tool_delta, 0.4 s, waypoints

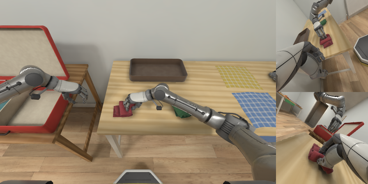R -53 618 382, -41 91 -2, -91 -41 -3, 10, tips 16 35 135, 26 60 136, 6 61 136, -11 55 132. L -328 533 376, -1 100 0, -96 -1 -27, 36, tips 14 -24 135, 25 -77 136, 6 -77 135, -12 -77 131. Base. Head 0 50. Camera 1467, 0 77 64, 100 0 0

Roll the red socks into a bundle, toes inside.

R501512492530501498490t502517495i498490496m500494497r500497498 L500500500500500500499t500501499i500500500m500500500r500500500 B500500500
